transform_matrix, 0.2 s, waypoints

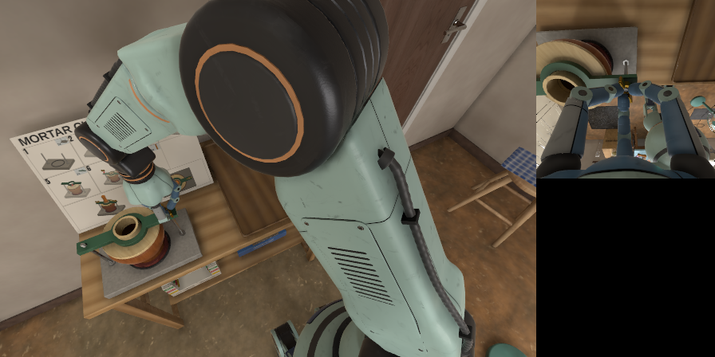R 396 301 173, 0 0 -100, -47 -88 0, 7, tips 0 -11 143, 11 7 143, -10 2 142. Base. Camera 38 183 706, 54 -22 -82, -38 -93 0
matrix: 0.882 -0.472 0.003 0.396 -0.472 -0.882 0.003 0.301 0.001 -0.004 -1.000 0.173; gripper: 0.007; thumb: 0.000 -0.011 0.143; index: 0.011 0.007 0.143; middle: -0.010 0.002 0.142
base: 0.000 0.000 0.000

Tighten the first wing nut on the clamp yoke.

matrix: 0.775 -0.632 -0.004 0.398 -0.632 -0.775 0.007 0.301 -0.007 -0.003 -1.000 0.170; gripper: 0.000; thumb: 0.000 -0.008 0.142; index: 0.006 0.004 0.141; middle: -0.005 0.001 0.140
